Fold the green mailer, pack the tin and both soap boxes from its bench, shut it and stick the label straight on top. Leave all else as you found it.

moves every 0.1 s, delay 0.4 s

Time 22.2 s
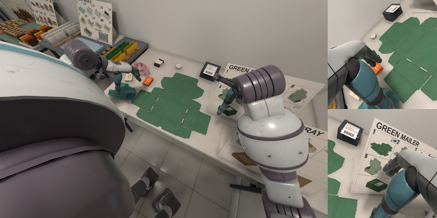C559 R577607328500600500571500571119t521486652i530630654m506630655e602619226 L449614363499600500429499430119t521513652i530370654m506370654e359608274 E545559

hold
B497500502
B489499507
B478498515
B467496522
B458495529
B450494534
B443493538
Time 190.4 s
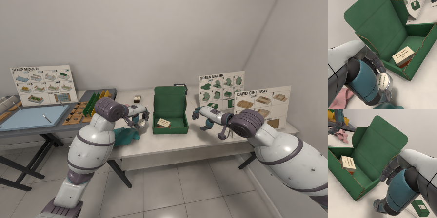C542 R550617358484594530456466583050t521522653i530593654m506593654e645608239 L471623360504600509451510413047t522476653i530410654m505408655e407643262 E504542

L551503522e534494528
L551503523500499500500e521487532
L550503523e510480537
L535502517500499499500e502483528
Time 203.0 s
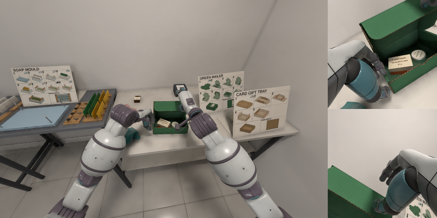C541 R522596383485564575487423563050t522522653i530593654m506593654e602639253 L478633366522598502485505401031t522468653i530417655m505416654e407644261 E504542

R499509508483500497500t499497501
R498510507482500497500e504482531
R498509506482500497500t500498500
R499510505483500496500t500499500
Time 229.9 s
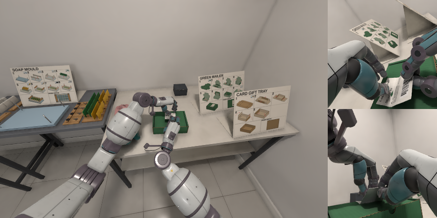C541 R511625372503532595556421525000t520550652i527571654m506569652e572654232 L513630395532593519420537453018t521461654i529423655m505422654e418633288 E504542

Rt500504500
hold
hold
Rt500501500
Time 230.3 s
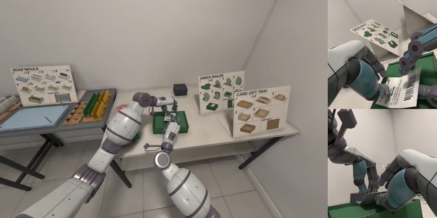C541 R511625371503532595556421525023t521534653i529577655m506578655e573654232 L513630395532593519420537453019t521461653i529423655m505422654e418633288 E504542

R499501502
hold
R500501501
hold
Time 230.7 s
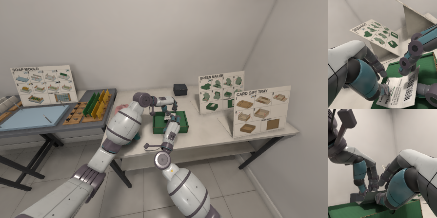C541 R511625371503532595556421525018t521538653i529577654m506577655e573654232 L513630395532593519420537453019t521461653i529423655m505422654e418633288 E504542

R501500499
R500500493
R500500487
R501500483
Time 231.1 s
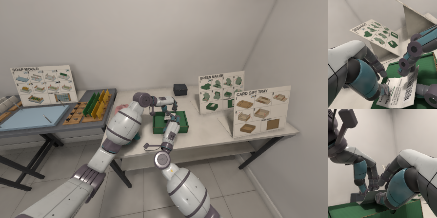C541 R511626372503532595556421525018t521539653i529577654m506577655e572654232 L513630395532593519420537453019t521461653i529423655m505422654e418633288 E504542

R502499482e510500487
R508497479498497497500
R515495476497495493500
R524492473495492490500
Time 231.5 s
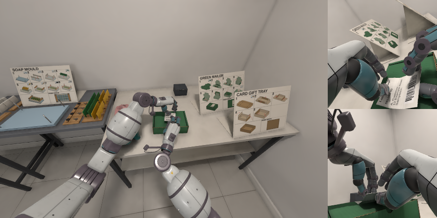C541 R511625367503532595556421525018t521539653i529577654m506577655e574654228 L513630395532593519420537453019t521461653i529423655m505422654e418633288 E504542

R530491473494490487500e563480478
R533489477493489486500e570473485
R533490483492488487500e570467490 Lt499509502
R532491489492488488500e569460496
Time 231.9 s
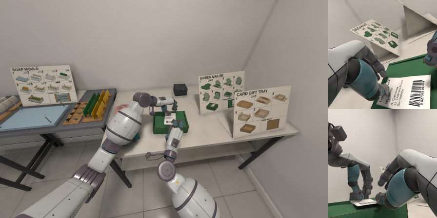C542 R515624357500535594549418530017t521539653i529577654m506577655e588652219 L513630395532593519420537453019t521461653i529423655m505422654e418633288 E504542

R533491494492488488500e569452501
R533491496491488488500e568445505
R534491497491488488500e566438507
R533491497491488488500e562432507
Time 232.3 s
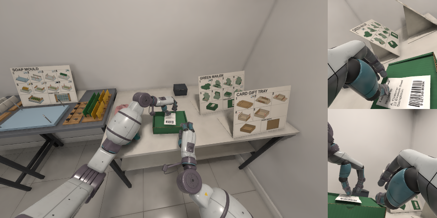C541 R529619347493546589525415546017t521539653i529577654m506577655e618637214 L513630395532593519420537453019t521462653i529423655m505422654e418632288 E504542

R531492498492489489500e553431506 Lt499509501
R519495499495494493500e531454504
Re510484502
R500500501
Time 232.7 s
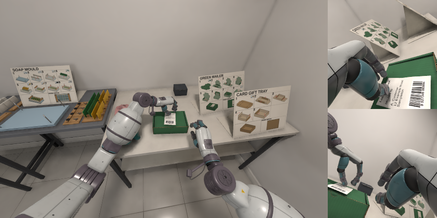C541 R543616345487559580500419559017t521539653i529577654m506577655e646611217 L513630395532593519420537453019t521462653i529423655m505422654e418633288 E504542

hold
L500505500500498500500
L497498495500493500500
R500501501 L492491490500488500500
